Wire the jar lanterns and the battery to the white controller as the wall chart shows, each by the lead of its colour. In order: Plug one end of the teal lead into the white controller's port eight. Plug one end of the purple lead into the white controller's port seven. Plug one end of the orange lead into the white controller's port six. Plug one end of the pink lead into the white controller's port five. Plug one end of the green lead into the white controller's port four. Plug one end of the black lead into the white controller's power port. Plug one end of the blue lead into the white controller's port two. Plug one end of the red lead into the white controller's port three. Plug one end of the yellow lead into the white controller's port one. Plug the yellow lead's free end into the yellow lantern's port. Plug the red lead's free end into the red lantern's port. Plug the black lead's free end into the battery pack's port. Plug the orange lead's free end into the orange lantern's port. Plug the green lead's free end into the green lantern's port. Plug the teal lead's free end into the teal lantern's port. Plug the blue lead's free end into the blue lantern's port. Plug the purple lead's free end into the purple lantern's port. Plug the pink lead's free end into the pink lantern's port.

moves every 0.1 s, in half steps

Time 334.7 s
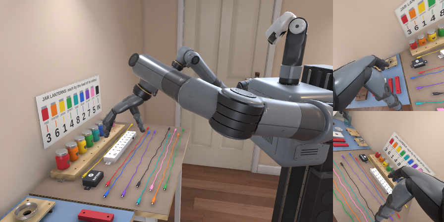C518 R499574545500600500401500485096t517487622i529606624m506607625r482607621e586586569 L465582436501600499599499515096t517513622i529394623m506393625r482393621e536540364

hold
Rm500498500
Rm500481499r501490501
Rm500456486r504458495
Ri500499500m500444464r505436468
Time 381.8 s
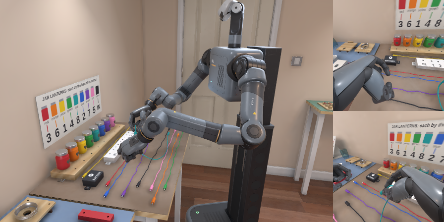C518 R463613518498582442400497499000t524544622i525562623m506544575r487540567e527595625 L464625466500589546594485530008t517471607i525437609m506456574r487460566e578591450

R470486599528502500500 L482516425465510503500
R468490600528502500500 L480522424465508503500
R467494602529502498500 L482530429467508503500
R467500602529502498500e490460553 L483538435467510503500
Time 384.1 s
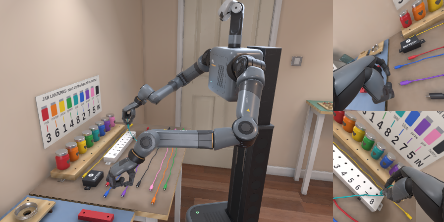C518 R442631586497600500400497502000t524545621i525562623m506544575r487540567e528576655 L458643440500600500598500520008t517471607i525437609m506456574r487460566e571587448

R505520495494500511500
R507520497494500513500
R502514498496500512500
hold
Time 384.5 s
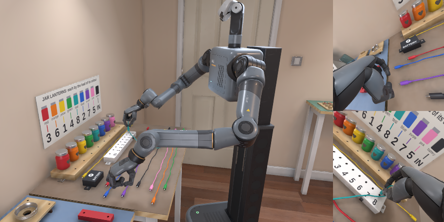C518 R442635586489599497401489502000t524544621i525562623m506544575r487540567e532579655 L458643440500600500598500520008t517471607i525437609m506456574r487460566e571587448

R500504500
hold
hold
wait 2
R500502500
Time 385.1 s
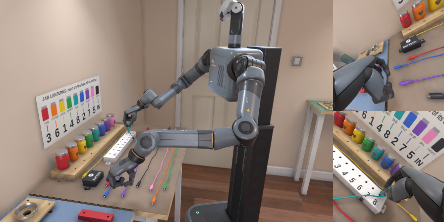C518 R442635586489599497401489502000t524544621i525562623m506544575r487540567e532580655 L458643440500600500598500520008t517471607i525437609m506456574r487460566e571587448

R498504500
R498504502
R498504502
hold
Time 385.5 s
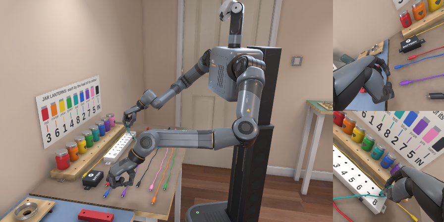C518 R442636586489599497401489502000t524544621i525562623m506544575r487540567e532580655 L458643440500600500598500520008t517471607i525437609m506456574r487460566e571587448

R500504500
R498504502
R498504502
R500500500
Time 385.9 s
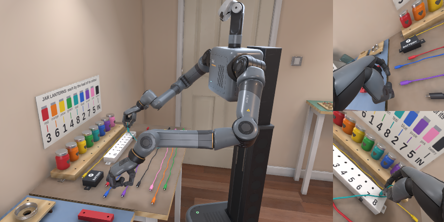C518 R441637586489599497401489502000t524545621i525562623m506544575r487540567e532580655 L458643440500600500598500520008t517471607i525437609m506456574r487460566e571587448

hold
hold
hold
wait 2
R502508502
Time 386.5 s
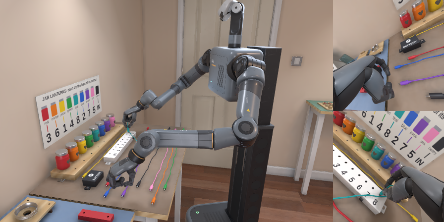C518 R442636586489599497401489502000t524545621i525562623m506544575r487540567e532580655 L458643440500600500598500520008t517471607i525437609m506456574r487460566e571587448

R502514502500498500500
R502516502
R502516502
Rt502507497
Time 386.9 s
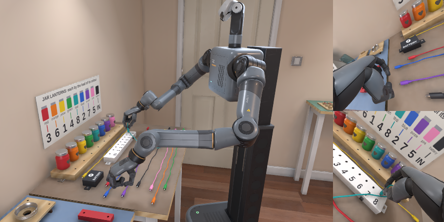C518 R442638586488599497401488501000t524546621i525563623m506544575r487540567e532580654 L458642440500600500598500520008t517471607i525437609m506456574r487460566e571587448

R502512502t502509496
Rt503509496
hold
hold
